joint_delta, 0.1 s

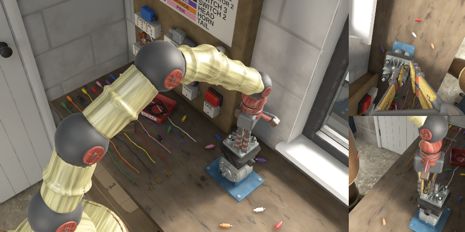R joints 35 28 23 78 1 50 -113, 566 -379 259, 1 0 -100, -98 22 0, 20. Torso joints 334. Base. Camera -320 -410 1306, 65 21 -73, 32 -95 2

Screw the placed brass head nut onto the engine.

R502499501500505499277487 B500500500
